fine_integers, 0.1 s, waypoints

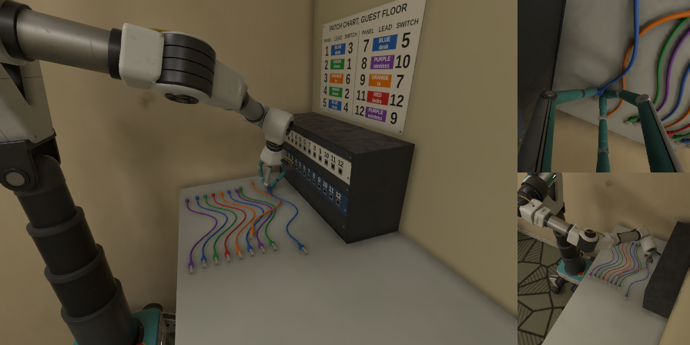R 630 132 833, -5 41 -91, -100 0 5, 6, tips 0 -20 198, 4 2 199, -4 1 199. Base. Camera 395 -685 1262, 22 89 -40, 96 -27 -6
62960,13206,83289,-20004,20143,4882,620,0,-2043,19806,369,151,19902,-404,55,19925,0,0,0

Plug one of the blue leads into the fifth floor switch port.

63043,12753,86937,-20000,20138,4879,1112,0,-1338,19597,-927,-550,19303,1002,-543,19324,4,56,2
